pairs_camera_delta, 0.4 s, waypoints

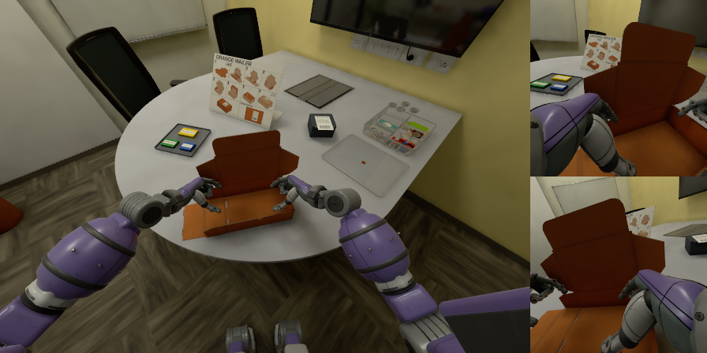R 33 66 595, -73 46 50, -7 -78 62, 51, tips 15 2 125, 15 91 126, 6 43 74, -10 40 66. L -156 70 587, 63 43 65, 10 78 -61, 51, tips 15 -2 124, 15 -92 125, 6 -44 74, -10 -40 66. Base. Head -6 52. Camera 1361, 0 -62 -79

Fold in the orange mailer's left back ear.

R: position x=-51 y=+19 z=+56 rotation rx=+1.2 ry=+11.9 rz=-9.3 grip=-1 index index_x=+0 index_y=-1 index_z=+0 middle middle_x=+0 middle_y=+0 middle_z=+0 ring ring_x=+0 ring_y=+0 ring_z=+0 | L: position x=-33 y=-9 z=+11 rotation rx=+0.1 ry=+1.3 rz=-1.0 grip=+1 thumb thumb_x=+0 thumb_y=+0 thumb_z=+0 index index_x=+0 index_y=+0 index_z=+0 middle middle_x=+0 middle_y=+0 middle_z=+0 ring ring_x=+0 ring_y=+0 ring_z=+0 | base forward=+0 left=+0 turn_left=+0.0 | head pan=+0.0 tilt=-0.1
